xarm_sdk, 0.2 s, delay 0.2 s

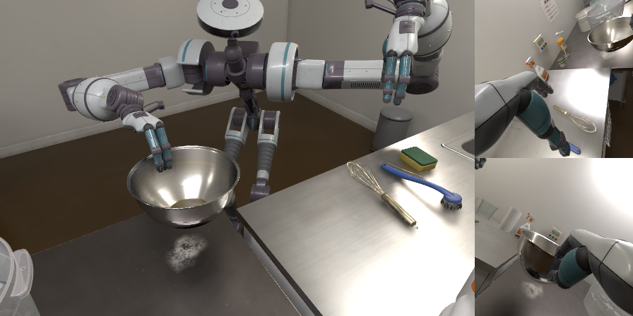R 758 -23 149, 43 45 -78, 53 57 63, 1, tips 21 45 153, 30 64 154, 6 68 154. L 483 522 297, 0 0 -100, -100 0 0, 119, tips 21 14 152, 30 -130 154, 6 -130 154. Camera 1346 365 616, -79 -25 -56, -27 96 -4
right.set_servo_cartesian([757.5, -22.7, 149.1, 141.2, 0.3, 136.8])
right.set_gripper_position(6)
right.move_thumb(20.7, 44.6, 152.8)
right.move_index(30.0, 63.7, 153.7)
right.move_middle(5.5, 68.2, 154.0)
left.set_servo_cartesian([483.3, 521.6, 297.4, -180.0, -0.1, -90.0])
left.set_gripper_position(850)
left.move_thumb(21.4, 13.5, 151.9)
left.move_index(30.0, -129.6, 153.6)
left.move_middle(5.8, -130.1, 154.5)

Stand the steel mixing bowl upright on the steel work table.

right.set_servo_cartesian([763.3, -66.7, 90.2, 140.7, 0.0, 135.4])
right.set_gripper_position(0)
right.move_thumb(26.2, 70.6, 142.7)
right.move_index(28.8, 50.8, 148.5)
right.move_middle(6.2, 59.9, 150.1)
left.set_servo_cartesian([483.2, 521.7, 297.4, -180.0, 0.0, -90.0])
